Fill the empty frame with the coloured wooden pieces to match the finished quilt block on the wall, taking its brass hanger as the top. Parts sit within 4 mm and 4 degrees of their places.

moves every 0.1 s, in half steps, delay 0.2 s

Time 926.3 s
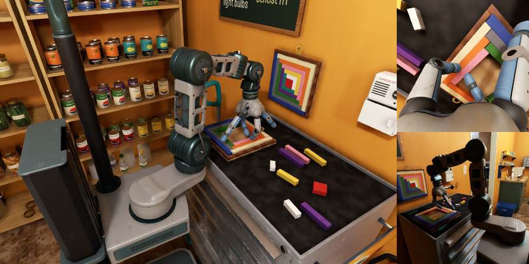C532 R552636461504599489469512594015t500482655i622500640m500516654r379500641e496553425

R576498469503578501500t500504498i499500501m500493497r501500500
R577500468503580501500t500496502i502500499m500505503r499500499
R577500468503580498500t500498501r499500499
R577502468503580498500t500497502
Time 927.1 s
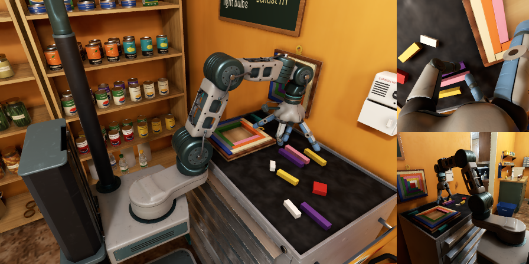C532 R584636447494600495575508566021t500480658i624500638m500519658r376500638e521560428

R543524481502526499500
R519514492501510497500
R506504498
hold
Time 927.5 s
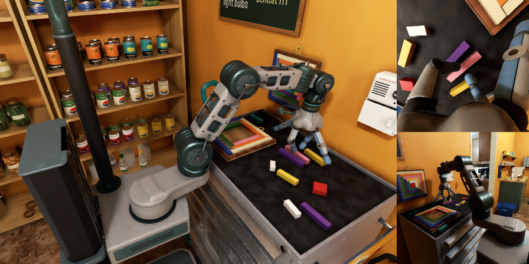C532 R594640443493600497589508546021t500480658i624500638m500520658r376500638e529565427

hold
R498506501
R498512501
R500516500
R499518498
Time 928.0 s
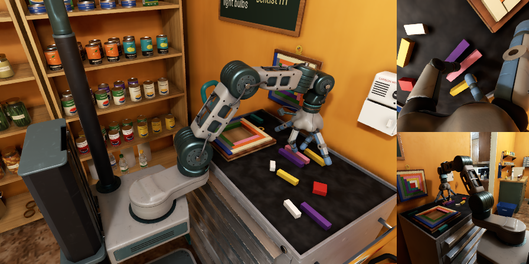C532 R594641443494600497589507546021t500480658i624500638m500520658r376500638e529565427

R497518499
R498514501
R500508500
hold
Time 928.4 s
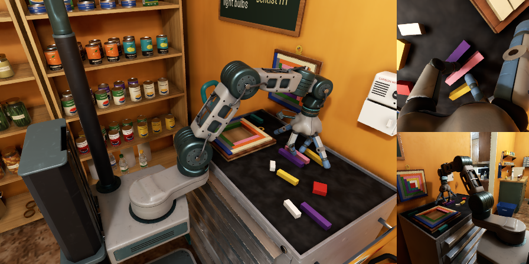C532 R594645443494600497589507546021t500480657i624500638m500520658r376500638e530565427

hold
hold
R497500499t500501499m500497499
R496500498t500502499i498500502m500496498r504500503
Ri497500503r506500505
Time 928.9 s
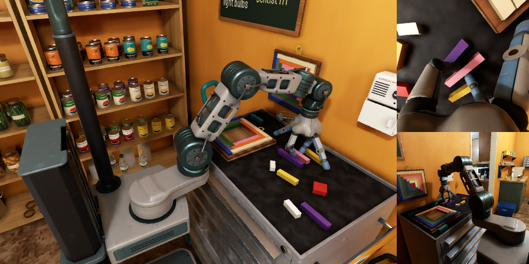C532 R594646443494600497588507546020t500480657i624500638m500519657r376500638e530565427

Ri496500503m500498499r506500505
Ri497500503
Ri497500502r504500503
R500496500i496500503
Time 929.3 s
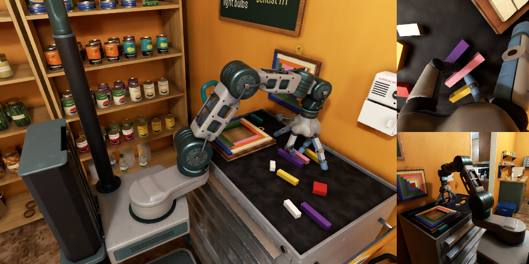C532 R593646442494600497588507546016t500482657i620500641m500517656r382500643e529565427

R500482500
R498464501i497500502r501500501
R487456509501500497500i498500502
R473458520
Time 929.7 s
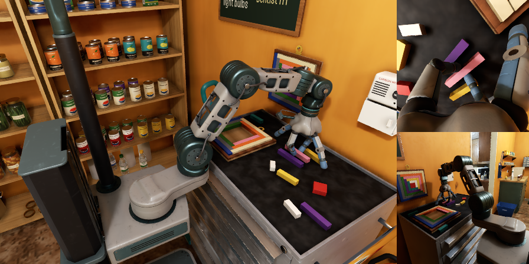C532 R593642443494600497588507546017t500482657i616500644m500517656r384500645e529565426

R445470544501498494500
R420484565502498489500
R405492577503498486500i502500499
R400498581502500489500e399474526
